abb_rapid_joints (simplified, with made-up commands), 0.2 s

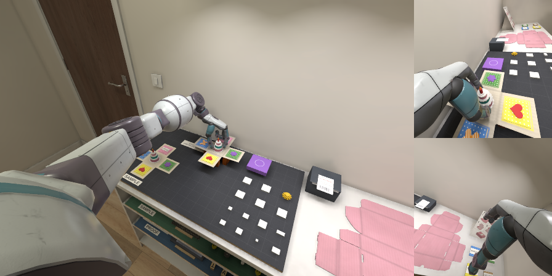R joints 80 70 -32 111 -107 94 -150, 631 -441 535, 0 0 -100, 100 0 0, 119, tips 21 -14 152, 30 130 154, 6 130 155. L joints 73 46 -52 40 109 -79 -57, 773 497 95, -26 -26 -93, -70 71 0, 26, tips 21 -26 153, 22 -87 154, 9 -56 78. Torso joints 532. Base. Head 39 37. Camera 141 55 723, 62 51 -60, 63 -77 0
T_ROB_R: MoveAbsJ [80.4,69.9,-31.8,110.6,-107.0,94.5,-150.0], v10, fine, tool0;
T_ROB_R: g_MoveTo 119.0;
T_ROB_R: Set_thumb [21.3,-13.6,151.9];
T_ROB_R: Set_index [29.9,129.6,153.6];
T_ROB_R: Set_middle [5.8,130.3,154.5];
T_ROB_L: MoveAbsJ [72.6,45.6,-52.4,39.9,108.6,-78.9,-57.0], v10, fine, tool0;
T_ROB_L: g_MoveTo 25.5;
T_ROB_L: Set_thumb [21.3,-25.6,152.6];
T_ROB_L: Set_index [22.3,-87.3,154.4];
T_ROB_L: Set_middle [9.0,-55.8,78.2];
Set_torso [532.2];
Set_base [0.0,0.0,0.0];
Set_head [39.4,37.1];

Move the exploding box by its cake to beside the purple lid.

T_ROB_R: Set_thumb [21.2,-13.5,151.9];
T_ROB_L: g_MoveTo 10.3;
T_ROB_L: Set_thumb [22.4,-36.0,151.1];
T_ROB_L: Set_index [23.4,-76.7,152.4];
T_ROB_L: Set_middle [9.0,-55.9,78.1];
Set_base [0.1,-0.2,0.0];
